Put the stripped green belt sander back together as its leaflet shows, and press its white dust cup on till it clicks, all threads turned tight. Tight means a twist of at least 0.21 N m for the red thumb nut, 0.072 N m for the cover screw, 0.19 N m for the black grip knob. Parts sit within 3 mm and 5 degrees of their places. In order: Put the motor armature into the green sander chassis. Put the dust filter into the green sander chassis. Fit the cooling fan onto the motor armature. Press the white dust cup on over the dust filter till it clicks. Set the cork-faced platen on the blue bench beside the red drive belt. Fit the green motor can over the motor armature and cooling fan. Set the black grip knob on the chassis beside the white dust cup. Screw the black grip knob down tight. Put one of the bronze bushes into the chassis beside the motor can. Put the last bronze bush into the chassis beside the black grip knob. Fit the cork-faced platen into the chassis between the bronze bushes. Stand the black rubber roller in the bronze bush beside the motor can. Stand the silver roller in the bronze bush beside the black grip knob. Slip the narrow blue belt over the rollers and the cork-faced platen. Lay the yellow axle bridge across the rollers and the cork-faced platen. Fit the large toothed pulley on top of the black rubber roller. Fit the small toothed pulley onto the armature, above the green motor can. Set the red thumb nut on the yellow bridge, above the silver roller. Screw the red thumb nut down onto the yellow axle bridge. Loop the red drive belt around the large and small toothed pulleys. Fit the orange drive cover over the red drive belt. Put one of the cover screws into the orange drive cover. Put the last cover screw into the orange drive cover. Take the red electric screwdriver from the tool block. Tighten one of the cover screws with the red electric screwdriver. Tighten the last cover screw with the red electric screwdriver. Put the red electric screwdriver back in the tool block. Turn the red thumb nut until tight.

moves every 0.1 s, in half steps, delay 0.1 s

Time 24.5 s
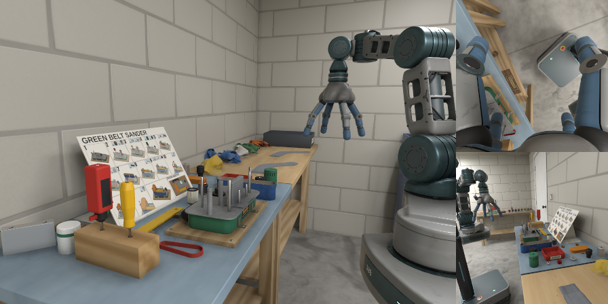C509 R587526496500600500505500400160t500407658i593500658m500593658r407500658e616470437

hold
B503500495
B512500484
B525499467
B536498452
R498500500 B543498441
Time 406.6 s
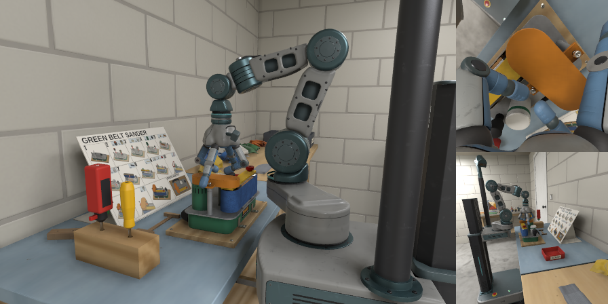C509 R495556465500600500407500537016t500482628i622500640m500517627r377500639e562472444

R500460500e509502498
R500472500r499500499e504502499
R500484500i501500499
hold
hold
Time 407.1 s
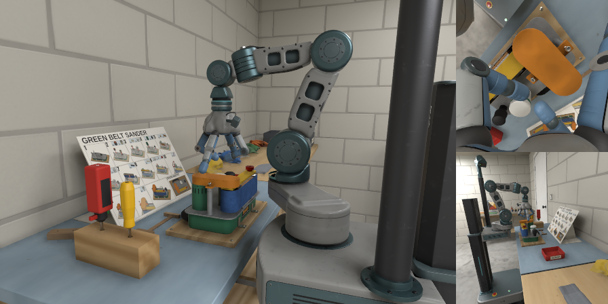C509 R495549465500600500407500537016t500482628i624500638m500517627r376500638e563473444

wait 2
Rm500500501
Rt500495507i497500502m500505508r503500502
Rt500477524i489500509m500524525r511500509
Rt500452531i478500515m500553532r522500515
Rt500435522i474500516m500565523r526500516
Rt500446507i479500512m500556508r521500512
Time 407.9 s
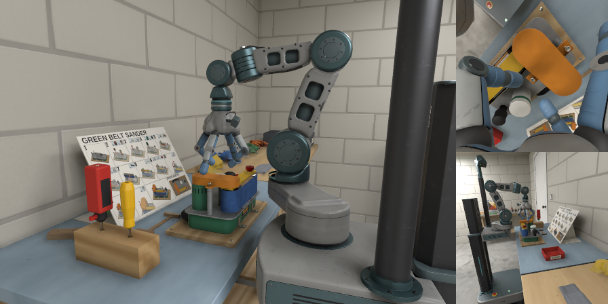C509 R495549465500600500407500537081t500449656i610500649m500549656r390500649e563473444

hold
hold
Rt500498499
hold
R489490493500498500500
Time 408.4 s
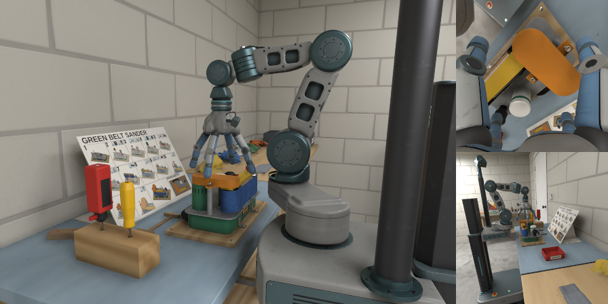C509 R495549465500600500407500537160t500407658i594500658m500593658r406500658e563473444

R475478484500494500500t500503500i496500500m500497500r504500500
R450470467500486500500t500512500i488500500m500489500r512500500
R430466450500478500500
R414466440500476500500t500511499i489500499m500490499r511500499
R408468437500474500500t500510499i490500499m500490499r510500499
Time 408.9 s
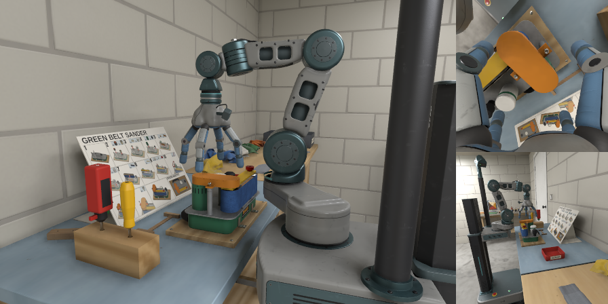C509 R483542457500600500403500526146t500418658i583500658m500583658r417500658e552471447

R406468436500474500500t500511500i489500500m500490500r511500500
R406468436500474500500t500512500i488500500m500489500r512500500
R409468435500474502500t500513500i488500500m500489500r512500500
R407468434500472502500t500512500i488500500m500489500r512500500
R406468436500472502500t500512500i488500500m500489500r512500500
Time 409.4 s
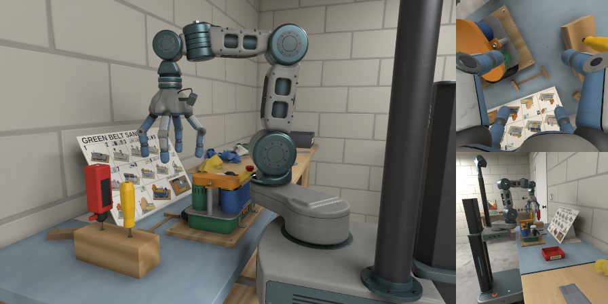C509 R458533440500600500400500503113t500436657i567500657m500568658r433500658e527469444

R406470436500474502500t500512500i488500500m500489500r512500500
R410470437500474502500t500512500i488500500m500489500r512500500
R414470440500474502500t500512500i488500500m500488500r512500500
R422476448500478500500t500505500i488500500m500488500r512500500
R434484457500482500500t500505500i495500500m500488500r505500500
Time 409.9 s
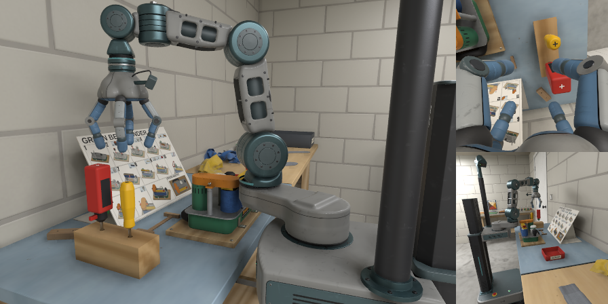C509 R433525422501600500403501477077t500455658i548500658m500550658r452500658e502471435

R454496470500488502500t500503500i495500500m500494500r505500500
R472506481500492502500t500501500i499500500m500498500r502500500
R486508490500496502500t500504499i492500498m500495498r508500498
Rt500501500i498500500m500497500r502500500
Rt500504499i494500499m500493498r506500499
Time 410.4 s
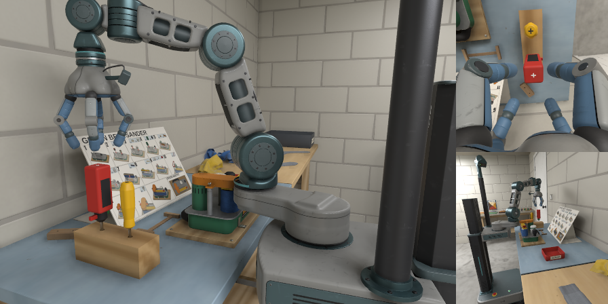C509 R425525417500600500405500470066t500458657i542500657m500543657r458500657e495473431

Rt500499501i501500501m500500501r499500501
Rt500499500m500501500
R500516500500498500500
R498536500i501500500
R498552500500496500500
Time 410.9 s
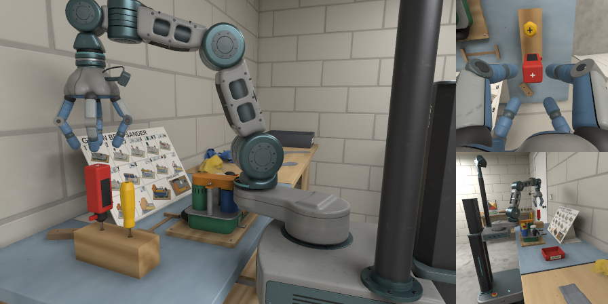C509 R425527417500600500405500469064t500458657i542500658m500542657r459500658e495473431

R498562500500494500500
R500568498500494500500
R500568498500494500500
R500568500500494502500
R500568500500494502500e495510511
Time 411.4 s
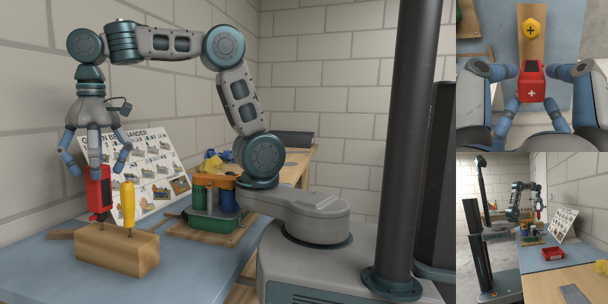C509 R425546417500600500407500464065t500458657i542500657m500542657r458500658e495473432

R502568500e492512508
R502566500498496500500
R500554500498494500500
R500536500
R502518500
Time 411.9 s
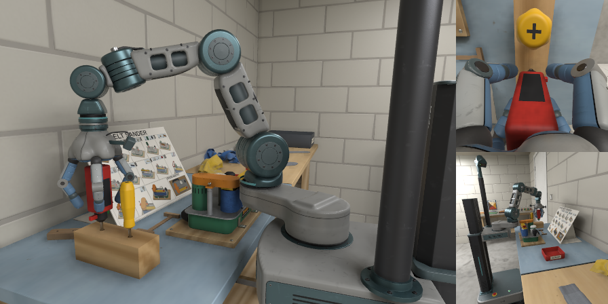C509 R425561417500600500408500460065t500458657i542500657m500542657r458500658e492476433

R500506500
hold
R500500500t500503500i496500500m500497500r504500500
Rt500504500i495500500m500496500r506500500
Rt500504500i495500500m500496500
Rt500504500i495500500m500496500r506500500
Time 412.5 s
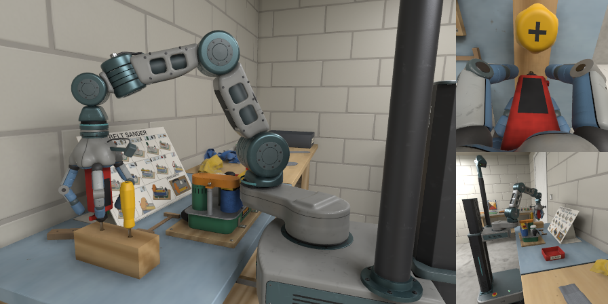C509 R425562417500600500408500460059t500461657i539500657m500539657r462500658e492476433

Rt500504500i495500500m500496500r506500500
Rt500501500i495500500m500496500r501500499
Rt500499500i501500500m500496500r500500499
Ri501500499m500496500
Rt500510497i485500495m500487496r517500495
Rt500523491i466500484m500471486r534500484
Rt500533484i453500472m500457473r547500472
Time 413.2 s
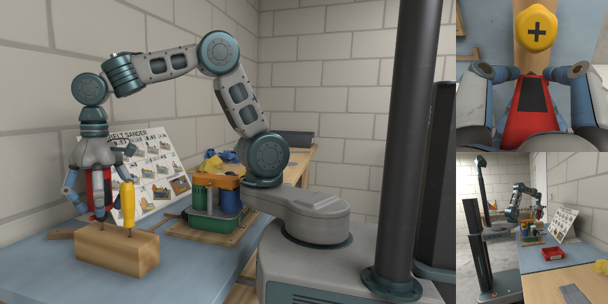C509 R425562417500600500408500460049t500464657i534500657m500532657r466500657e492476433

Rt500532484i453500471m500457472r547500471
Rm500458473
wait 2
R500490500
R500480500
R500468500
R500460500
R500456500
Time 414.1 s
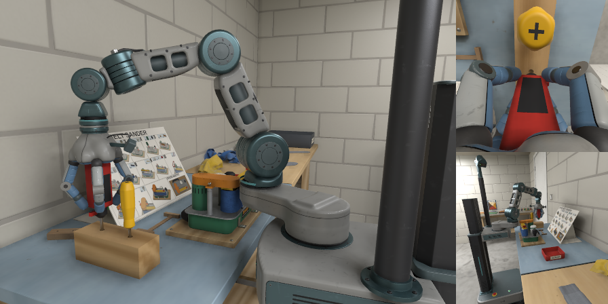C509 R425557417500600500408500460048t500464656i534500657m500532656r467500657e493475433

R500452500
R500450502
R501446502
R507436504i454499471r546499471
R518428510i454499471r546499471
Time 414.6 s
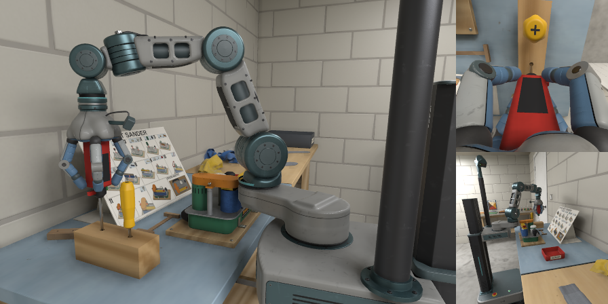C509 R426543417500600500408500460048t500465656i534500657m500532656r467500657e496473433

R542432529i454499471r546499471
R567442547i454499471r546499471
R586446562i454499471r546498471
R595446566i454498471r546498471
R601448567i454498471r546498471
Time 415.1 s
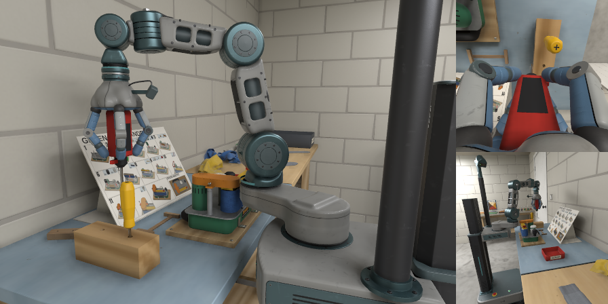C509 R443527429499600500408499460048t500465656i534500657m500532656r467500657e514469441

R603448570i454498471r546498472
R603450570500500498500i454498471r546498472
R603454570i454498471r546498472e590502526
R604466572i454498471r546498472
R606478573i454498471m500458473r546498472
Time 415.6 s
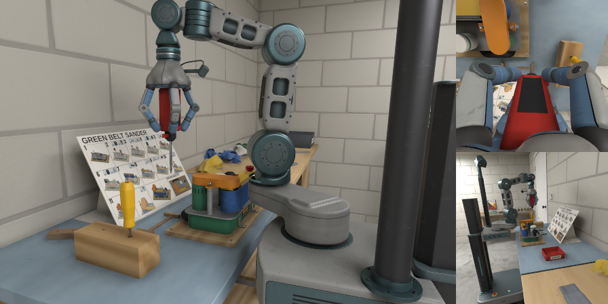C509 R470516448499600500408499460048t500465656i534500657m500532656r467500657e540469447

R601488567i454498471r546498472
R592494561i454498471r546498472
R574504553i454498471r546498472
R555514538i454498471r546498472
R532524522i454498471r546497472
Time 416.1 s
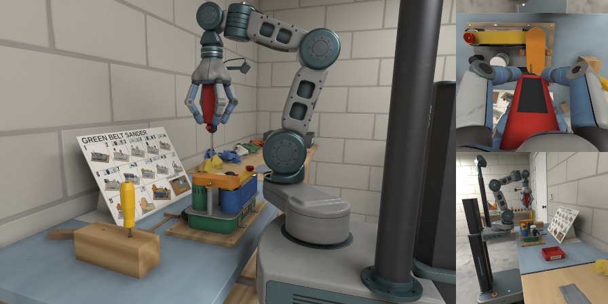C509 R491515461499600500408499460048t500465656i534500657m500532656r467500657e559472445

R516524512i454498471r546497472
R505516505i454497471r546497472
Ri454497471r546497472
Ri454497471r546497472
Ri454497471r546497472
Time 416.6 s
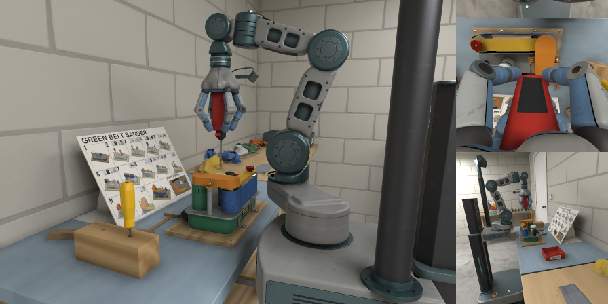C509 R494520464500600500408500460048t500465656i534500657m500532656r467500657e561472445

R500500498i454497471r546497472
R500518498i454497471r546497472
R500534498500498500500i454497471r546497472
R500526498i454497471r546497472
R500508498i454497471r546497472
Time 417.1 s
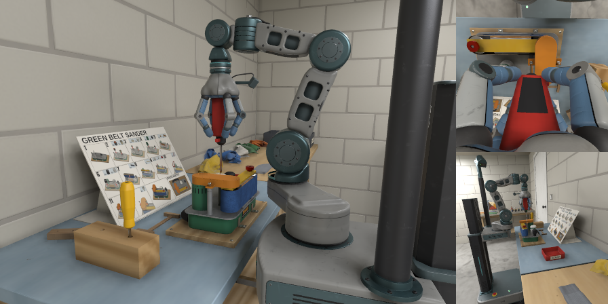C509 R494525463500600500409500460048t500465656i534500657m500532656r467500657e562472444

Ri454497471r546497472
Ri454497471r546497472
R500498500i454497471r546497472
R500504500i454497471r546497472
R500508500i454497471r545497472
R500510500i454497471m500458474r545497472
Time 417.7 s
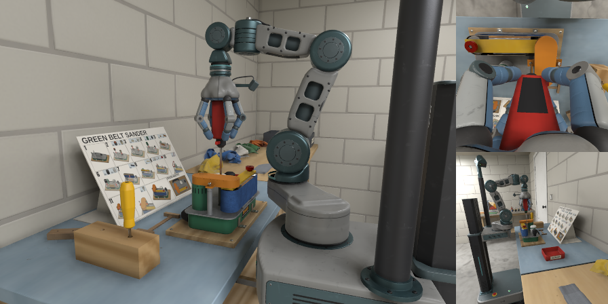C509 R494526463500600500408500460048t500465656i534500657m500532656r467500657e563473444

R500512500i454497471r545497472
R500514500t500531485i454497471r545496472
Ri454497471r545496472
R500512500i454497471r545496472
Rm500457473r546500471
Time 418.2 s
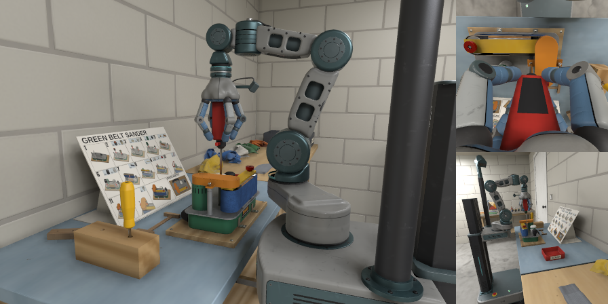C509 R494526463500600500408500460048t500465656i533500657m500532656r467500657e563473444

hold
hold
hold
hold
hold
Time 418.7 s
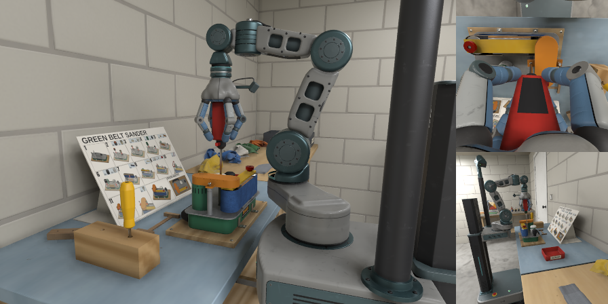C509 R494527463500600500408500460048t500465656i533500657m500532656r467500657e563473444

hold
hold
hold
hold
hold
